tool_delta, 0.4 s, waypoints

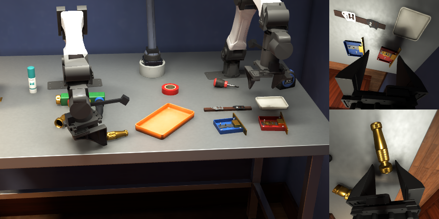R -178 860 1435, 9 99 7, 46 2 -89, 56. L 329 761 1617, -3 100 -3, 99 3 15, 75. Camera 873, 1 47 88, 100 -2 0

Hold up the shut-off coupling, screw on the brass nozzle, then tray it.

R499504500498499500464
